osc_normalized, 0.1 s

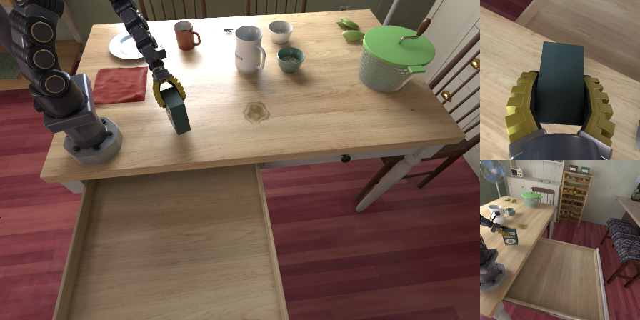R 271 -40 257, 10 -83 -55, -99 -12 1, 46. Camera 231 -643 804, 22 50 -84, 92 -39 1

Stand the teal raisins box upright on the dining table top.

[-0.002, 0.026, -0.014, 0.000, 0.000, 0.000, 0.28]
